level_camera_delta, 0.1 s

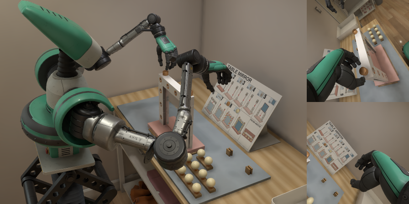R 226 611 1209, 30 94 13, 67 -31 67, 37, tips 15 21 124, 21 73 126, 4 72 126, -13 73 121, -27 75 109. L 38 674 1549, -1 100 2, -58 -2 82, 37, tips 15 -21 124, 21 -73 125, 3 -73 125, -13 -72 122, -27 -75 109. Base. Camera 1026, -1 49 87, 100 2 0

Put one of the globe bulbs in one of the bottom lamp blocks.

R495498504500500499499t500500500m500500500r500500500l500501501 L495500504500500499499t500500500i500500500m500500500r500499500l500501500 B486527500
